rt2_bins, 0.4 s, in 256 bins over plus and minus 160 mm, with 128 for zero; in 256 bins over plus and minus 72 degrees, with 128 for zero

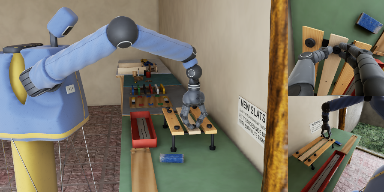R 814 -61 139, 0 1 -100, -89 -46 0, 16, tips 0 -21 176, 15 18 177, -15 19 178. Base. Camera 925 -1608 650, -22 95 -23, 97 22 -3

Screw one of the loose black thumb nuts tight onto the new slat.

0 127 127 128 128 129 59 253 128 128 128 128 128 128 128 128 128 128 128 128
